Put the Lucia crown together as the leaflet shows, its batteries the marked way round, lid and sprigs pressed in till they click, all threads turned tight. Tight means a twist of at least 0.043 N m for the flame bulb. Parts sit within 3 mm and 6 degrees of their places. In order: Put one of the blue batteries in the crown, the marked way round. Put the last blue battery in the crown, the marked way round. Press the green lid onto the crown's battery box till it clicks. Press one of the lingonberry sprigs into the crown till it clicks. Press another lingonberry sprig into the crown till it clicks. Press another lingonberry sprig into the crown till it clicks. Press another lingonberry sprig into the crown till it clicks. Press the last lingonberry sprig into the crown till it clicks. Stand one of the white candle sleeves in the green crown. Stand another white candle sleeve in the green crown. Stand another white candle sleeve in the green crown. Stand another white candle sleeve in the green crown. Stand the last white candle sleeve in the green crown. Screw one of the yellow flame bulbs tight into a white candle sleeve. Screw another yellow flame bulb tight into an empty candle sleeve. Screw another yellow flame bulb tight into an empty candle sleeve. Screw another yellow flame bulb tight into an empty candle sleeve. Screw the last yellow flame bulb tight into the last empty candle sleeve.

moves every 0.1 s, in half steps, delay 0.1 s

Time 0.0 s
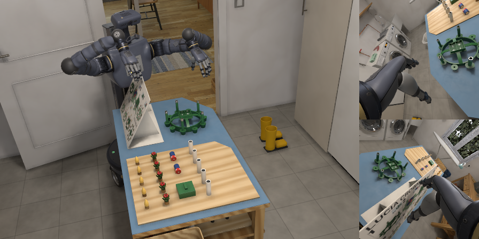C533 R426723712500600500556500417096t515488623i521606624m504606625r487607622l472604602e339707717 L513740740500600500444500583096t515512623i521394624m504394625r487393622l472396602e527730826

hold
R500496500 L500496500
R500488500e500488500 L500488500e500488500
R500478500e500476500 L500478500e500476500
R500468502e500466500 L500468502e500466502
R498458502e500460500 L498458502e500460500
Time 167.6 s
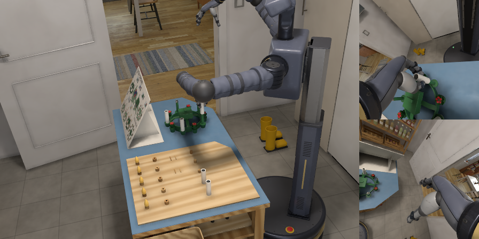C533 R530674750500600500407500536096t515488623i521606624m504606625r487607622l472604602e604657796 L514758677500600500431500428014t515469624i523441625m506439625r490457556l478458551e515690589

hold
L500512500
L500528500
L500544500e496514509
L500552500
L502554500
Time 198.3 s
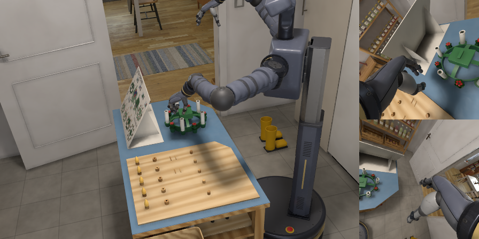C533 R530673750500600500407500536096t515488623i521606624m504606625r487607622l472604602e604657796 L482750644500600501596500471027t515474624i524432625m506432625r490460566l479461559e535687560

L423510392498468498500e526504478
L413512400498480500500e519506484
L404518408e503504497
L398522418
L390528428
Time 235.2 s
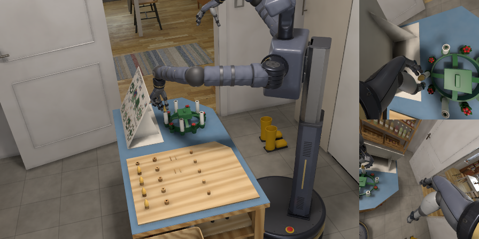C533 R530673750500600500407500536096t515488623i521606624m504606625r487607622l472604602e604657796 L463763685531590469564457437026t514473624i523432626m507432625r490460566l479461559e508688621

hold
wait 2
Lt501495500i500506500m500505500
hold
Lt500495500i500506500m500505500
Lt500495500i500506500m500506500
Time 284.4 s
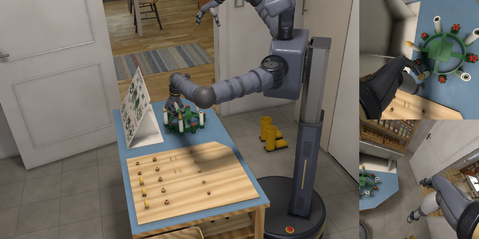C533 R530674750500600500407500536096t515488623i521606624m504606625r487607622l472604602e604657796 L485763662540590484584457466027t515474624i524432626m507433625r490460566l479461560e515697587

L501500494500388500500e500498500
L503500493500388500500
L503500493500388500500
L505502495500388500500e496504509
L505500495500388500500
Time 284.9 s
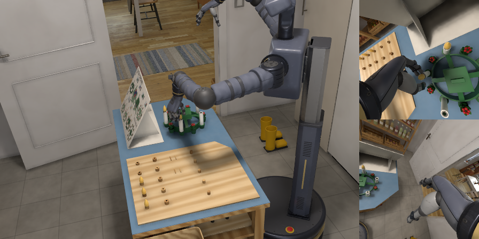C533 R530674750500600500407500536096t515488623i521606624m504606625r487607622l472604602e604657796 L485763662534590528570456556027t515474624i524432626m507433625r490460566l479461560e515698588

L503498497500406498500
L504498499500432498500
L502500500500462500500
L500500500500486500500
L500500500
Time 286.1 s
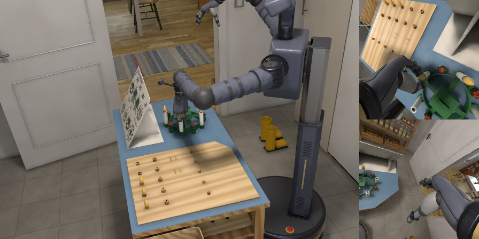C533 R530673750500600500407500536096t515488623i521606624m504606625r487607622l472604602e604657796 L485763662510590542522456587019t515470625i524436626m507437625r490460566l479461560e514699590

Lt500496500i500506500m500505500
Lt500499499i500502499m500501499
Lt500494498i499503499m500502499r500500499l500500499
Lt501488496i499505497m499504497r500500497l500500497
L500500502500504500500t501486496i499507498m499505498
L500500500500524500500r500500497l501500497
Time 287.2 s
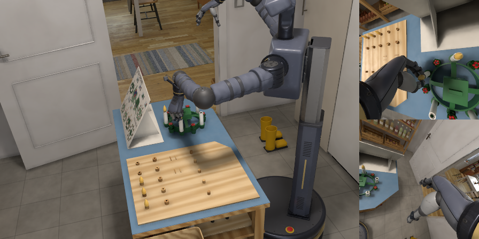C533 R530674750500600500407500536096t515488623i521606624m504606625r487607622l472604602e604657796 L484763662536590524575456550013t516467624i524439626m506439625r490460559l479460554e515698588

L497500507500606500500r500499498l500499498
L500500508500606500500
L502500508500604500500e501494496
L504500507502604500500r499499499l500499499e498494502
L504500507502606500500
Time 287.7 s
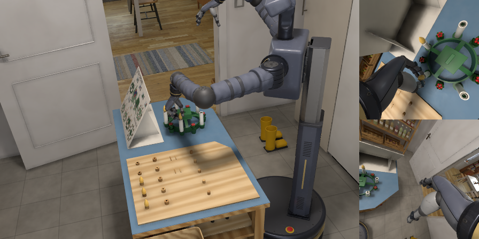C533 R530674750500600500407500536096t515488623i521606624m504606625r487607622l472604602e604657796 L484763663540590483583456466013t516467624i524439626m506439625r490459557l478459552e515696588

L506500507500606500500
L507500505500604500500r500498499
L507500503500600500500
L506500501500582500500e496496509
L504500501500558500500
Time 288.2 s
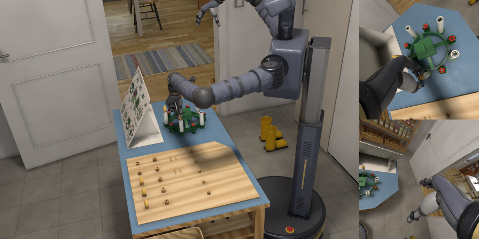C533 R530674750500600500407500536096t515488623i521606624m504606625r487607622l472604602e604657796 L485764663511590458523456413013t516467624i524439626m506439625r490457556l478458551e514698590

L502500500500530500500
hold
hold
hold
hold
L502500500500520500500
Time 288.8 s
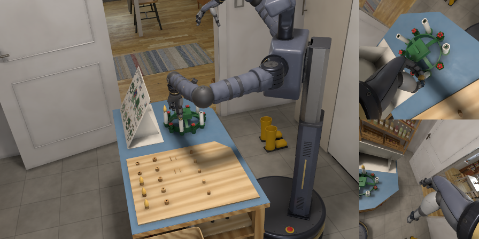C533 R530674750500600500407500536096t515488623i521606624m504606625r487607622l472604602e604657796 L485764663505590457512457411013t516467624i524440626m506439625r490457556l478458551e514698591

L504500499500544500500
L506500499500570500500
L506500499500590500500
L507500496500598500500e495498513
L507500494498600500500t499489497l500500499
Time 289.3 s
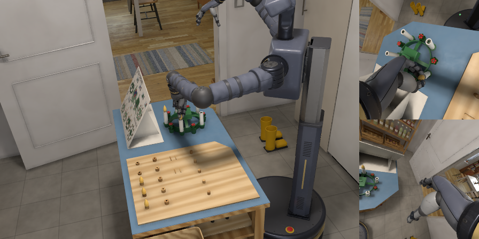C533 R530674750500600500407500536096t515488623i521606624m504606625r487607622l472604602e604657796 L485764663481590461461457419013t517467624i524439626m506439625r490457556l478458551e513699592

L505500495498600500500
L505500495500596498500t496488497
L503500493500578498500
L501500496500556500500t493488496m500504499
L502500498498532500500
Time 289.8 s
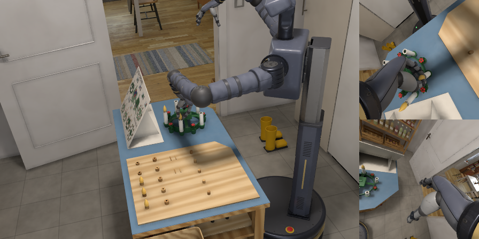C533 R530674750500600500407500536096t515488623i521606624m504606625r487607622l472604602e604657796 L485763663458590488414457474012t521467625i523439626m506441624r490457556l478458551e512699595

Lt490489496e497492507
hold
hold
hold
hold
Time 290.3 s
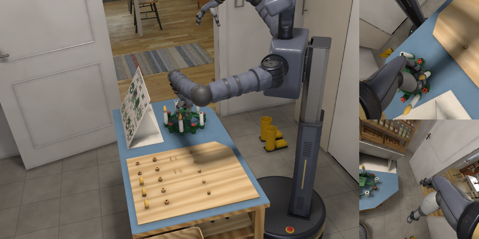C533 R530674750500600500407500536096t515488623i521606624m504606625r487607622l472604602e604657796 L485763663457590491412456482012t516467624i524439626m505441625r490457556l478458551e512698595

L502500498500522500500
L501500496500544500500
L501500496500554500500
L499500496498550500500
L499500496498530500500t502493498i500505498m501499500
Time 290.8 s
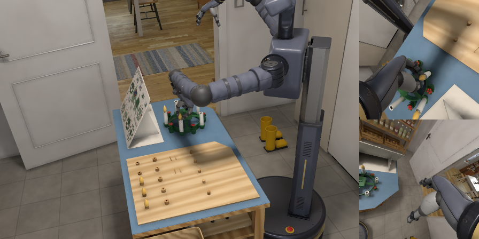C533 R530673750500600500407500536096t515488623i521606624m504606625r487607622l472604602e604657796 L485763663457590507411457514010t510466624i523439626m506444624r490457556l478458551e512698595

L500502498500510500500t503492498m500500499
L500502498500502500500t505498500i500504499m500498501
L500500498t505498500i499504499r500501501l501500501
Lt505497500
Lr500501502l501500502
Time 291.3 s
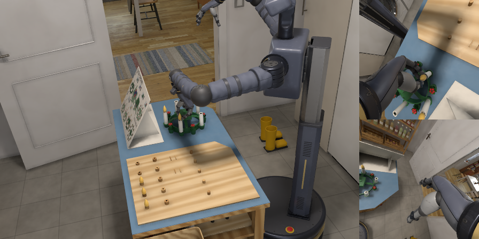C533 R530673750500600500407500536096t515488623i521606624m504606625r487607622l472604602e604657796 L485763663457590509412457518011t511466624i524439625m506442625r490458557l478459552e512698595

Lt505497499
Lt505495498m500500499
Lt504496499
Lt501499500i500501500m500501500
Lt499501501i500499500m500499501
Lt500502500i500498500m500497501
Lt500503500i500496500m500496500
Lt500504500i500495500m500495500
Lt502508500i500493500m500492500r500500502l500502502
Lt503506501m500493501r500499504l500502504
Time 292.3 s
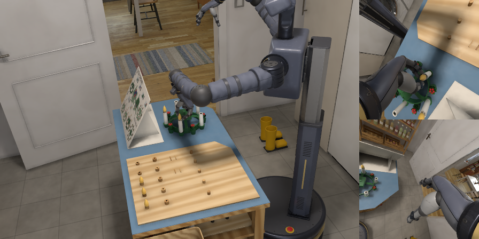C533 R530674750500600500407500536096t515488623i521606624m504606625r487607622l472604602e604657796 L485764663457590508412457518019t511470624i524435626m506437625r490458558l479459553e512698595

Lr500502506l500500503
Lt502502500m500498500l500500503
Lm500499500r500500502
Lr500500502l500500502
Lt501500500
hold
Lr500501501l501500501
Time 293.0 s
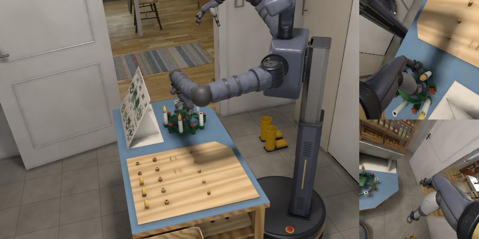C533 R530673750500600500407500536096t515488623i521606624m504606625r487607622l472604602e604657796 L485763663457590509412457518030t515476624i524430626m506431625r490459566l478460558e512698595

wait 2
L500480500l500501501
L500460498500498500500t500499500i500501500
Re500500498 L501446485500492500500m500501500e503472485
L501444469500484498500e508468472
L501458438499466494500
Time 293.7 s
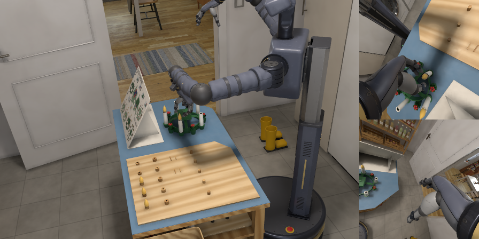C533 R530674750500600500407500536096t515488623i521606624m504606625r487607622l472604602e604657796 L485755661457590507411457514029t515475624i524431626m506431625r490460566l478461560e513693592

L496478415500450492500
L492492408502442491500
L487496413502438491500
L485498421502436491500
L482498428502438491500
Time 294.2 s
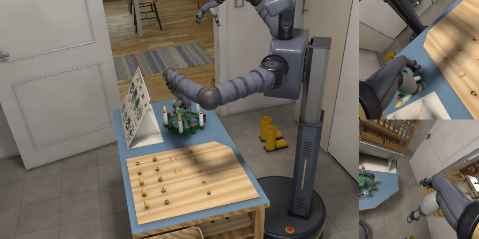C533 R530673750500600500407500536096t515488623i521606624m504606625r487607622l472604602e604657796 L484750640464593490411463474028t515475624i524431626m506432625r490460566l478461560e521693577

L479500431505438493500
L477500433505438493500e530496461
L476500436505438493500e531494465
L474502438507438494500
L474502438507438496500
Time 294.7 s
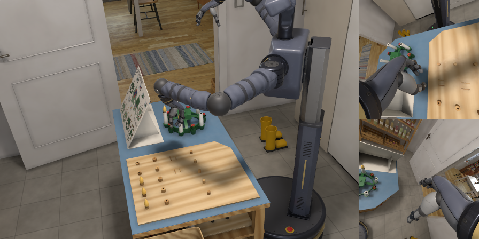C533 R530673750500600500407500536096t515488623i521606624m504606625r487607622l472604602e604657796 L479750621482596478439471427028t515475624i524431626m506432625r490460566l478461560e529693566

L472502438507438496500
L471504441508438498500
L469504441508440500500
L467504442508440500500
L467504442508438500500
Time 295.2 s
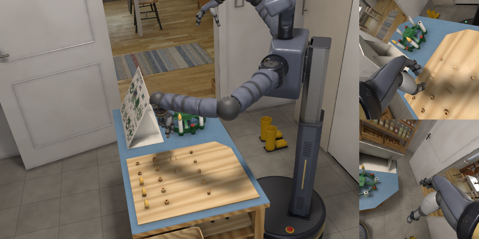C533 R530673750500600500407500536096t515488623i521606624m504606625r487607622l472604602e604657796 L471751603499598480495480402028t515475624i524431626m506432625r490460566l478461560e539694557

L465506442509438502500
L463508443509438504500
L461508443507438505500
L459510441507438505500
L455512442508438507500
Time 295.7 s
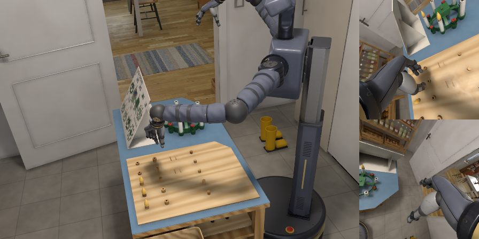C533 R530673750500600500407500536096t515488623i521606624m504606625r487607622l472604602e604657796 L461753587507599490551488415028t515475624i524431626m506432625r490460566l478461560e544695553

L452516441506438509500
L446522440504438509500
L442526441504440507500e486500509
L444532451504448507500e476500513
L450538460502456508500e477510517
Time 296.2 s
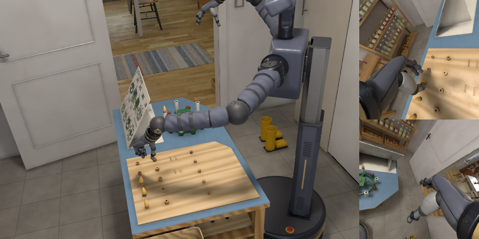C533 R530673750500600500407500536096t515488623i521606624m504606625r487607622l472604602e604657796 L446759571504600499590496457028t515475624i524431626m506432625r490460566l478461560e542696554

L463540473499468506500e479514515
L481540486499478504500
L491530496
L500524498498496500500
L500516502
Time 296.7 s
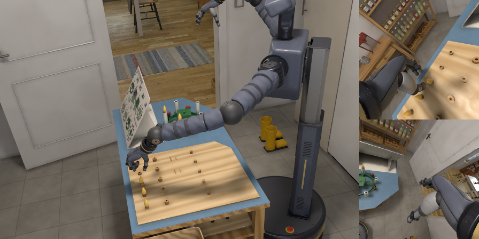C533 R530673750500600500407500536096t515488623i521606624m504606625r487607622l472604602e604657796 L439768566500600500598500478028t515475624i524431626m506432625r490460566l478461560e539698557

L500512502
hold
hold
hold
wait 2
L498514500
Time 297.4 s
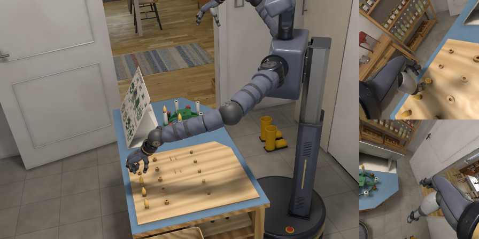C533 R530673750500600500407500536096t515488623i521606624m504606625r487607622l472604602e604657796 L439771566500600500598500478028t515475624i524431626m506432625r490460566l478461560e538699557

L496528499
L495540497
L495544497
L496544499
L498540500t500497500i500503500m500502500
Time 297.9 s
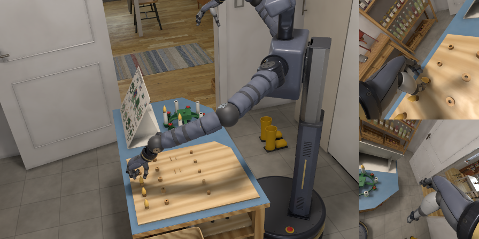C533 R530674750500600500407500536096t515488623i521606624m504606625r487607622l472604602e604657796 L438781565500600500598500478028t515475624i524431626m506432625r490460566l478461560e535704561

L500526500t500496499i499503499r500500499
L502514500t500498500i500502500r500499500
Lt500497499i500502499m500502499
Lt500500501i500500501m500501500r500500501
Lt500497500i500501500m500502500r500500499l501500499
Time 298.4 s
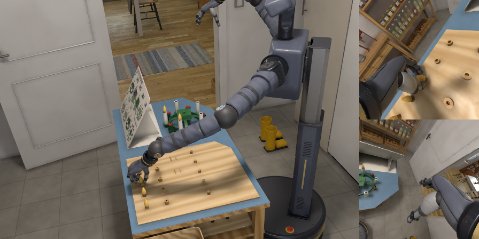C533 R530673750500600500407500536096t515488623i521606624m504606625r487607622l472604602e604657796 L438785565500600500598500478022t515471624i524435625m506435625r490459566l478461560e534706562

Lt500499501i500502501m500502501r500501500l501500500
Lt500496500i500506500m500504500
Lt500496500m500505500
Lt500495500i500507500m500505500
Lt499500500i500502500m500505500
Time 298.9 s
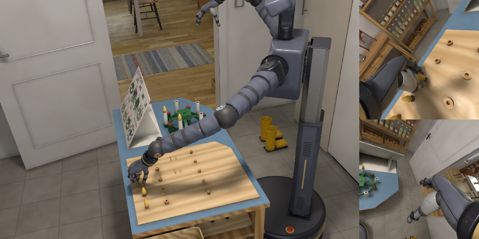C533 R530673750500600500407500536096t515488623i521606624m504606625r487607622l472604602e604657796 L438785565500600500598500478014t515468625i524439626m506439625r490460566l479461560e534706562

Lm500505500
Lt500500499m500505500
Lt501497499i499503499m500501500
Lt501492498i499505499m500501499r500499499l500500499
Lt501488497i499507498m500502498r500500497l500500497
